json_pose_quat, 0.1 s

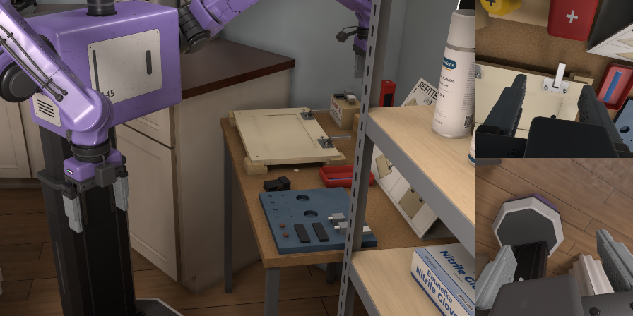R 340 -251 981, 0 0 -100, -1 -100 0, 94. L 338 709 1021, 0 -1 -100, 78 -62 0, 61. Base. Camera 1145 -757 1548, -60 67 -44, 74 67 1
{"right": {"position": [0.340, -0.251, 0.981], "rotation": [0.001, -1.000, 0.003, 0.001], "gripper": 0.094}, "left": {"position": [0.338, 0.709, 1.021], "rotation": [0.003, 0.901, 0.433, -0.002], "gripper": 0.061}, "base": [0.000, 0.000, 0.000]}

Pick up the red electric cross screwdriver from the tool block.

{"right": {"position": [0.341, -0.250, 0.981]}, "left": {"position": [0.375, 0.754, 1.033], "rotation": [0.003, 0.900, 0.437, -0.002], "gripper": 0.067}, "base": [0.000, 0.000, -0.001]}
